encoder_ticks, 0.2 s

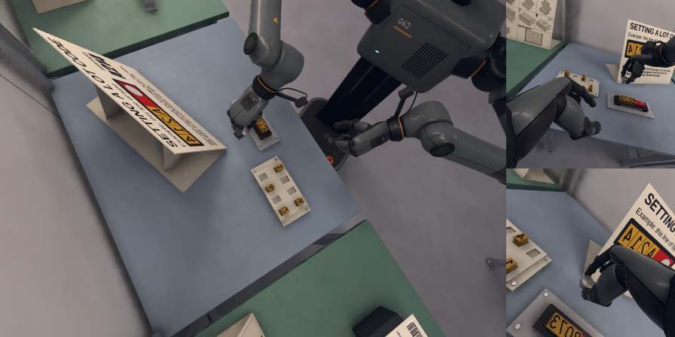R joints 102 82 -99 99 -103 59 -119, 610 -258 88, 0 -1 -100, 96 -28 0, 10, tips 15 28 123, 25 65 125, 6 44 64, -13 42 57. L joints 62 65 -50 122 -109 51 -88, 468 -44 121, -11 -73 -68, -99 1 15, 17, tips 16 -23 123, 26 -70 125, 6 -44 75, -13 -40 66. Torso joints 553. Base. Camera 879 -118 715, -29 -8 -95, -58 80 11
3204,2980,921,3178,874,2724,695,10,15,28,123,25,65,125,6,44,64,-13,42,57,2748,2788,1477,3437,803,2629,1051,17,16,-23,123,26,-70,125,6,-44,75,-13,-40,66,553,0,0,2048

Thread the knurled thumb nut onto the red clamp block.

3193,3121,924,3293,898,2681,585,0,19,44,119,24,50,120,6,44,64,-13,41,57,2748,2788,1476,3438,802,2629,1051,17,16,-23,123,25,-70,125,6,-44,74,-13,-40,66,553,0,0,2048
